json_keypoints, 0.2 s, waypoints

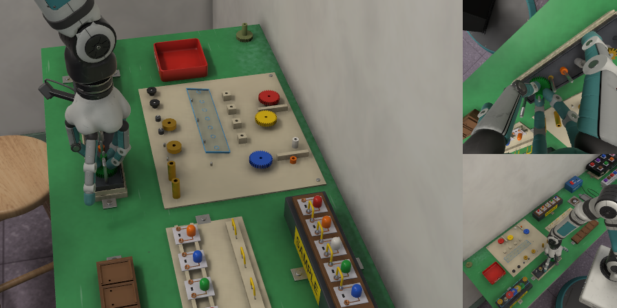R 395 -1 46, 0 0 -100, 94 -34 0, 7, tips 0 -12 148, 98 -32 140, 7 9 147, -7 9 147, -98 -32 141. Base. Camera 64 -922 904, 41 63 -66, 85 -53 1
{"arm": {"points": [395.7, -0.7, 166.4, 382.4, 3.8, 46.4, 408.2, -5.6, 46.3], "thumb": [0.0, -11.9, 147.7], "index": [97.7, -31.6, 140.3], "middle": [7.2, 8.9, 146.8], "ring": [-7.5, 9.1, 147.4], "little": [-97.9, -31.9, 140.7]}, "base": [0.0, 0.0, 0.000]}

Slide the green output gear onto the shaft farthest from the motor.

{"arm": {"points": [395.8, -0.8, 166.4, 386.3, 2.5, 46.4, 405.1, -4.4, 46.4], "thumb": [0.0, -10.0, 146.8], "index": [97.8, -31.5, 140.2], "middle": [6.7, 8.4, 146.8], "ring": [-6.0, 7.0, 146.4], "little": [-98.5, -31.8, 140.0]}}
